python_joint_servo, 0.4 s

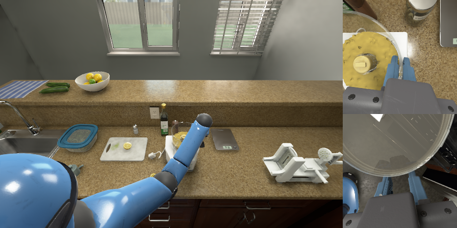R joints 75 7 128 0 -109 -60, 190 -629 1137, 12 -42 -90, -29 -88 38, 33. L joints -11 38 76 -15 -92 20, 721 155 1132, 42 18 -89, 25 -97 -8, 10. Torso joints 829. Base. Head 25 38. Camera 108 37 1768, 71 33 -62, 42 -91 0
right.servo_j([1.314, 0.121, 2.241, 0.004, -1.907, -1.046])
right.gripper.move(0.033)
left.servo_j([-0.184, 0.670, 1.332, -0.259, -1.603, 0.354])
left.gripper.move(0.010)
torso.move(0.829)
base.move(0.000, 0.000, 0.000)
head.move(0.437, 0.663)

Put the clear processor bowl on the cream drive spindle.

right.servo_j([1.316, 0.121, 2.241, 0.009, -1.906, -1.044])
right.gripper.move(0.002)
left.servo_j([-0.187, 0.654, 1.357, -0.253, -1.607, 0.294])
left.gripper.move(0.000)
head.move(0.435, 0.663)
